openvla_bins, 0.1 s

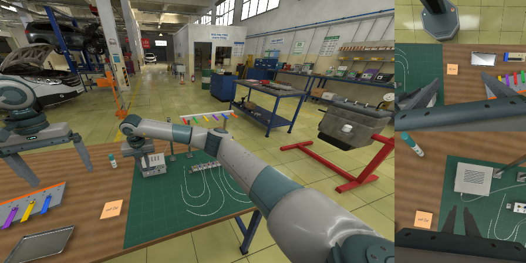R -262 183 679, -4 80 60, 96 -14 25, 22. L -430 137 437, 0 87 49, -90 22 -38, 128. Camera 620, 0 -87 -49

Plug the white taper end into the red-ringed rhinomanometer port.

done
